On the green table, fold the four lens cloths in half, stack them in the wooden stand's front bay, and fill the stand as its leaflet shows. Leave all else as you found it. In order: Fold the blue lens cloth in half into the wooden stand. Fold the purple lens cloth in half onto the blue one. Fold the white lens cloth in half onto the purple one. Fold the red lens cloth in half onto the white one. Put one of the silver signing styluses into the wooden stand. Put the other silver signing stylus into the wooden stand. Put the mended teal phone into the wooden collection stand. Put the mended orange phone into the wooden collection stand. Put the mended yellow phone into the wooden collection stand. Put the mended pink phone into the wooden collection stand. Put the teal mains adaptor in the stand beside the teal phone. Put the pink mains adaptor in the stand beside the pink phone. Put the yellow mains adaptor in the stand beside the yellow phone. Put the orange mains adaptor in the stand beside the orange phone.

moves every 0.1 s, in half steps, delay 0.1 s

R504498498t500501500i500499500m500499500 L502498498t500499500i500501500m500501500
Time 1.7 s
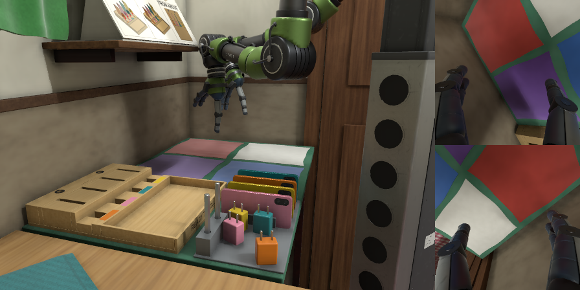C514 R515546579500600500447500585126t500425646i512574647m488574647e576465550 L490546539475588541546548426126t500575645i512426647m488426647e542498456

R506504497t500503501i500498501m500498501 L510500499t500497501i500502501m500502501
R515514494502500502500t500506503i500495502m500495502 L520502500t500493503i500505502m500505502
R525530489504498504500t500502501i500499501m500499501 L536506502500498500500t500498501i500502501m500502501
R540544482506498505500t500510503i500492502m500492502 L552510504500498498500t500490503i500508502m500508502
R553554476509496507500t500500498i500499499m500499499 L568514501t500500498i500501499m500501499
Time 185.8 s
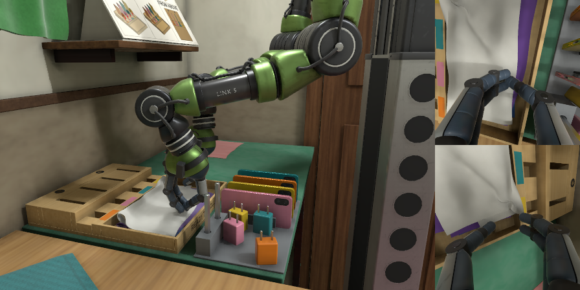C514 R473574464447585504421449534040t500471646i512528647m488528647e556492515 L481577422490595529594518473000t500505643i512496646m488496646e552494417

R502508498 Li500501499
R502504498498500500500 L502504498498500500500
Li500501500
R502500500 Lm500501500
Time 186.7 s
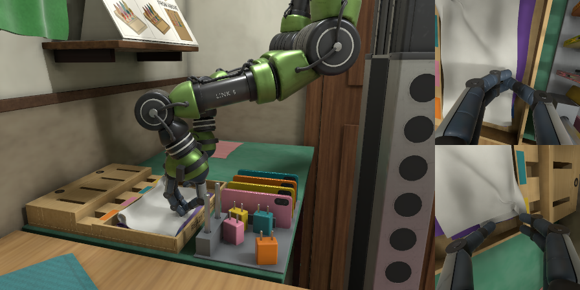C514 R473576464447585504421450535039t500471646i512528647m488528647e556492515 L481578421490595529595518473000t500500641i512499645m488500645e551494417

Lt500482489m500517491
L502500502
R502500502
Rt500499500 Lt500485491i500513492m500514492
Lt500482489i500515491m500516490
Rt500499500 L502500502
R500500500t500499500 Lm500516491
Rt500499500
hold
Rt500499500
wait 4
L502500500
hold
R504500500
R506500499
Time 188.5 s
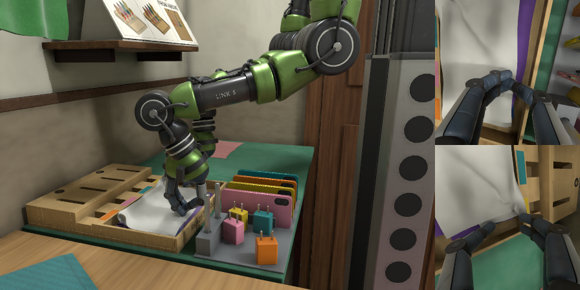C514 R473576464447585504421450535039t500471645i512528647m488528647e555492515 L481578421490595529595518473000t500500641i512499644m488500645e551494417

R510502497
R510502497t500498500 L502500502
R512502497t500498500
R512504497
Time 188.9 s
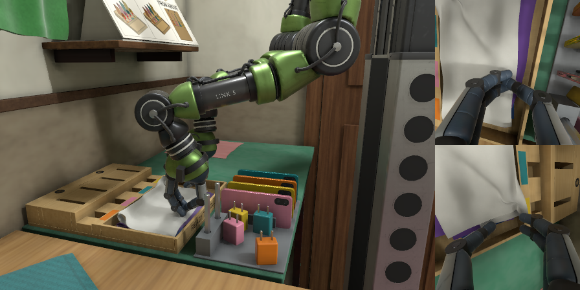C514 R474576463447585504421449535039t500472645i512528647m488528647e556492515 L481579421490595529595518473000t500500641i512499644m488500645e551494417

R512504497
R511504495
R511504495t500496501
R513504495 L500500500
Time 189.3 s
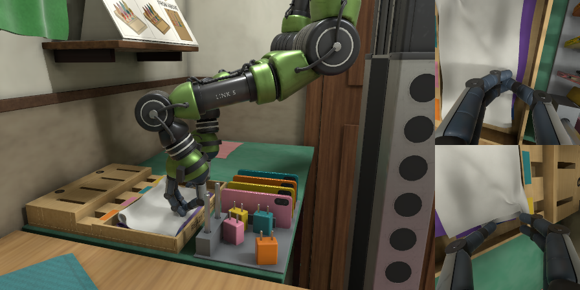C514 R475576463447585504421449535038t500473645i512528647m488528647e557492515 L481579421490595528595518473000t500500641i512499644m488500645e551494417

R512504497
R512504497t500494502
R510504497t500493502
Rt500492502
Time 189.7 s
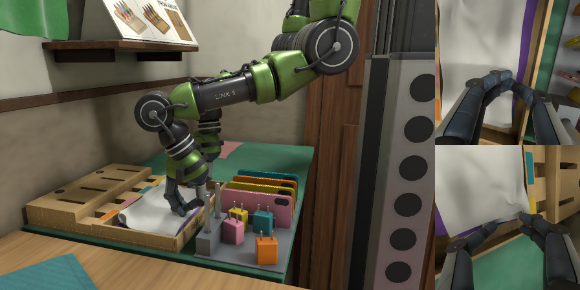C514 R476577462447585504421449535036t500474645i512528647m488528647e557492515 L481579421490595529595518473000t500500641i512499644m488500645e551494417

R506504499t500491502
Rt500490502
Rt500489502
Rt500488502
hold
Rt500487502 L502496502502502500500
R504504500498498502500 L502494504502504502500
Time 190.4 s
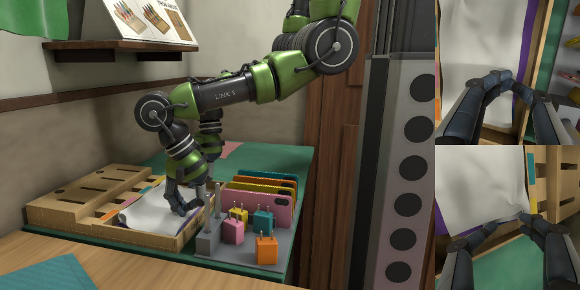C514 R477577462447585504421449535036t500474645i512528647m488528647e558492515 L481579421490595529594518473000t500500641i512499644m488500645e551494417

R504502500496496502500t500486502 L499488508504506504500
R504502502496494502500t500486502 L501486510505508507500
R504502502494494501500t500486502 L502484514509512507500
R506504503494492501500 L504486515513516507500
